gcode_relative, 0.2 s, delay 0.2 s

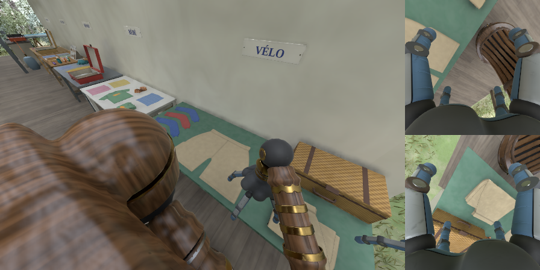R 578 -353 1058, 0 0 -100, 0 100 0, 195, tips 0 -110 179, 109 0 179, 0 109 179, -109 0 179. L 394 102 1096, 0 0 -100, 0 -100 0, 195, tips 0 110 179, 110 0 179, 0 -110 179, -110 0 179. Base. Head 49 43. Camera 89 56 1666, 48 55 -68, 75 -66 0

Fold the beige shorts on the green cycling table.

M100 (base) -5.9 62.4 -3.5
